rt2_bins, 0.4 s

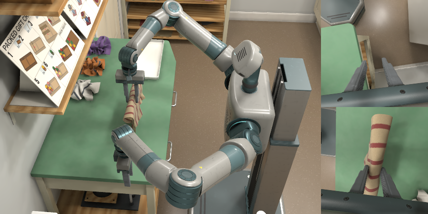R 578 -101 941, 0 0 -100, 100 0 0, 34. L 532 328 896, -1 0 -100, 1 100 0, 44. Base. Camera 289 1256 2195, 8 -72 -69, -100 -10 -2

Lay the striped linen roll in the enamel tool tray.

0 135 72 128 128 128 128 196 128 128 128 128 128 128 168 128 128 128
